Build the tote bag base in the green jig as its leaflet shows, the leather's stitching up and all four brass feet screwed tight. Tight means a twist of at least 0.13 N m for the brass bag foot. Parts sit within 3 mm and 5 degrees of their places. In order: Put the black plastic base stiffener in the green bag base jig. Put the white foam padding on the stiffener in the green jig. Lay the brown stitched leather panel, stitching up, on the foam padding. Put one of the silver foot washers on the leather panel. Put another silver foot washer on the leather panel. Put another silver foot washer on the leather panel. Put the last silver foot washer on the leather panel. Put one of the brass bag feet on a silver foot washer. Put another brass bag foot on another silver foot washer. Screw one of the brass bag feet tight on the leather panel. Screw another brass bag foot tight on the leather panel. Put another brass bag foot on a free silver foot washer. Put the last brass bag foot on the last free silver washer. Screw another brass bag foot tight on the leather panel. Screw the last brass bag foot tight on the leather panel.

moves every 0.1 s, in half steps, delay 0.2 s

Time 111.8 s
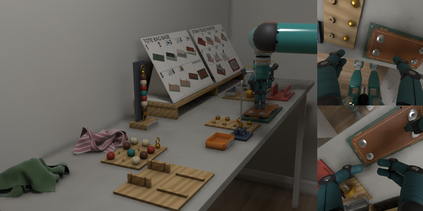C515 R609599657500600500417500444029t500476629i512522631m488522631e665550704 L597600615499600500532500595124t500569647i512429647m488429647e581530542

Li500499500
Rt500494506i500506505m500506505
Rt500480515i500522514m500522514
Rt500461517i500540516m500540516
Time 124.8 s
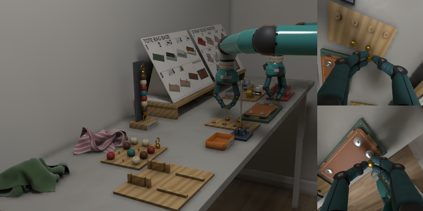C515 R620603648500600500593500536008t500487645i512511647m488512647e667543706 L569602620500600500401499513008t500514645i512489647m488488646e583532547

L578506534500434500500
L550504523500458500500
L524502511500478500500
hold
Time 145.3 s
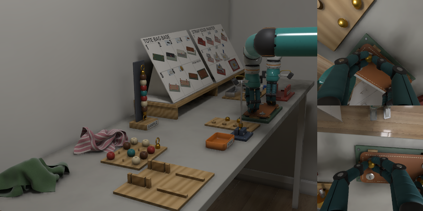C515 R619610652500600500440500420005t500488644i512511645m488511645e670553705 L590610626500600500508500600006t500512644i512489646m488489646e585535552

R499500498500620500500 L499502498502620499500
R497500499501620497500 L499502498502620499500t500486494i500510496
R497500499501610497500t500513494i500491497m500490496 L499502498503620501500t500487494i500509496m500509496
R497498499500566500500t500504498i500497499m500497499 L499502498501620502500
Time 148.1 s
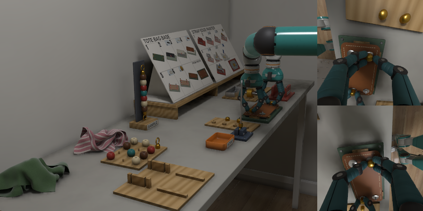C515 R618610651500600500593500464011t500485645i512513647m488514646e669548706 L590609626500600500403500526011t500515646i512487647m488487646e584534552

R500502500500470500500t500522488i500482492m500483492 L500502500500470500500t500478488i500514493m500514493
R500502500499564498500t500521489m500483493 L500500500502562499500t500478489i500515493m500516493
R500502500499610498500i500484493m500484493 L501500502502608499500t500479489m500517493
R500500500502620499500t500520490m500485493 L503500501500620500500t500479489i500516493m500517493
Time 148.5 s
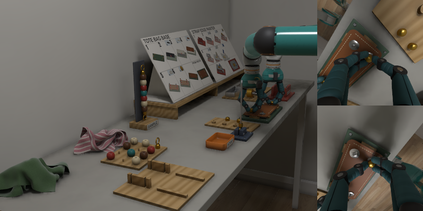C515 R618610651500600500599500485005t500489644i512510645m488511645e668547706 L590610626500600501400500503005t500511644i512489645m488488645e584534552

R500500500502620499500t500519490 L503500501500624500500
R500502500500620500500 L503502501500622500500e501498502
R500502500500620500500 L503502501502620499500t500480490i500515493m500516493
R500500500500620500500e502506499 L502502499500620500500
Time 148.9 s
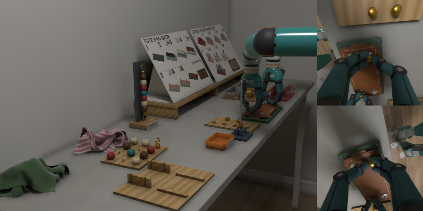C515 R619610652500600500550500414005t500489644i512511645m488511645e669550706 L590610626500600500441500580005t500511644i512489645m488489645e585535552

R500500500499620498500 L502502499500620500500t500481490i500514493m500515493
R500500500499620498500 L502502499500620500500
R499502498502620499500 L501502497502620499500t500482491i500514494
R499502498502622499500 L501502497502622499500
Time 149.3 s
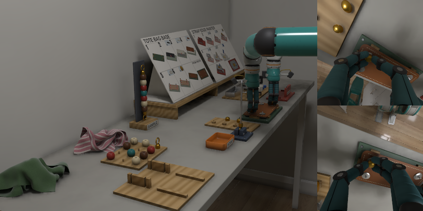C515 R619610652500600500464500407005t500489644i512510645m488511645e670552706 L590610626500600500525500597005t500511644i512489645m488489645e585535553

R499500498500620500500 L499502498503618501500
R499500498500620500500 L499502498501618502500
R497500499499620498500 L499502498500622500500
R497502499499614498500t500515493i500488495m500489495e501510497 L499502498500616500500t500486493i500511495m500512495
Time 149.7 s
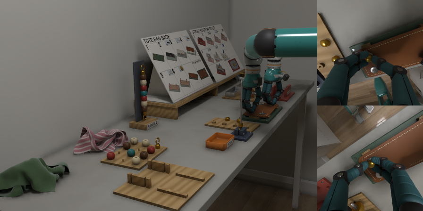C515 R620610651500600500404500471005t500488644i512510645m488511645e670556705 L591610626500600500592500540005t500511644i512489645m488489645e584536552

R497500499502574499500t500506498i500495499m500496499 L497500499502574499500t500494498i500504498m500505498
R498498501502530499500t500499500i500501500m500501500 L497498499500528500500t500501500i500499500m500499500
R498498501500506500500t500499500i500502500m500502500 Lt500502500i500498500m500498500
Rt500498500i500503500m500503500 Lt500502500i500497500m500497500
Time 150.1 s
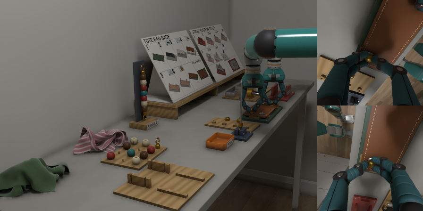C515 R619610651500600500403500526008t500487645i512511646m488512646e670557704 L591610625501600500599499485008t500513644i512488645m488488646e584536552

Rt500498499i500503500m500503500 Lt500502500i500497500m500497500
Ri500503500m500503500 Lm500497500
R500500500500496500500 L500500500502496499500t500501499
R501500502500460500500t500499500i500503500 L501500502502460499500t500502500i500499500
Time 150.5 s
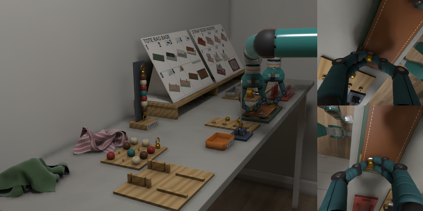C515 R619609651500600500403500526014t500484644i512515646m488515646e670557705 L591610625500600500599500485014t500515644i512485646m488485646e584536552

R501500502500412500500t500498501m500502500 L501500502500414500500t500503501i500498501m500498501
R501500502500386500500t500497501i500502500m500502500 L501500502498388501500t500503501i500497501e502492503
R498500501498380501500i500502500m500502501 L498500501498380501500t500503501m500498501
R498500501499380503500t500498501 L498500501500380500500
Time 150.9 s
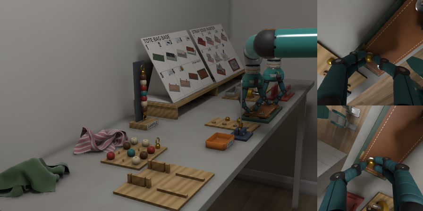C515 R619609651501600500404501472018t500482644i512517646m488517646e670555705 L591610626500600500593500538018t500518645i512483646m488483646e584536552

R498502501499380503500m500501501 L500502500499378498500
R498500501500380500500 L500500500499380498500m500499500
R498500501500380500500 L498500501500380500500
R498500501498380501500 L498500501500380500500
